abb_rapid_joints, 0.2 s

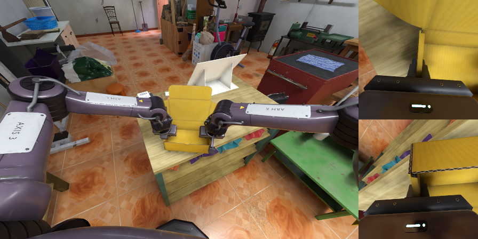R joints 98 24 -116 96 -58 -19 -23, 564 -81 48, 42 1 -91, -5 100 -1, 9. L joints 97 34 -116 101 -58 -21 -23, 552 138 39, 40 2 -91, 5 -100 0, 9. Torso joints 734. Base. Head 9 46. Camera 136 10 606, 69 11 -72, 15 -99 0
T_ROB_R: MoveAbsJ [97.7,23.9,-115.7,95.8,-58.0,-18.8,-22.8], vmax, fine, tool0;
T_ROB_R: g_MoveTo 8.8;
T_ROB_L: MoveAbsJ [97.1,33.7,-116.4,100.8,-57.6,-20.5,-22.6], vmax, fine, tool0;
T_ROB_L: g_MoveTo 9.0;
Set_torso [733.5];
Set_base [0.0,0.0,0.0];
Set_head [8.6,45.8];

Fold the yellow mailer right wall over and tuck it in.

T_ROB_R: MoveAbsJ [97.6,24.1,-115.3,95.2,-57.9,-17.3,-23.2], vmax, fine, tool0;
T_ROB_R: g_MoveTo 4.2;
T_ROB_L: MoveAbsJ [97.1,33.6,-116.8,101.2,-57.2,-21.9,-22.8], vmax, fine, tool0;
T_ROB_L: g_MoveTo 0.0;
Set_base [-5.1,57.4,-5.4];
